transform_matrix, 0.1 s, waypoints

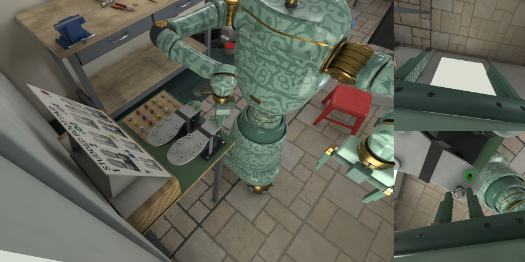R 390 -1 158, 0 0 -100, -68 -73 0, 26. L 407 412 307, 0 0 -100, 0 100 0, 110. Base. Camera 804 332 830, -38 -43 -82, -73 69 -2
right matrix: 0.734 -0.679 -0.003 0.390 -0.679 -0.734 -0.002 -0.001 -0.001 0.004 -1.000 0.158; gripper: 0.026
left matrix: -1.000 -0.001 0.000 0.407 -0.001 1.000 0.001 0.412 0.000 0.001 -1.000 0.307; gripper: 0.110
base: 0.000 0.000 0.000

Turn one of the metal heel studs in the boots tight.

right matrix: 0.961 -0.276 -0.002 0.390 -0.276 -0.961 -0.002 -0.001 -0.002 0.003 -1.000 0.156
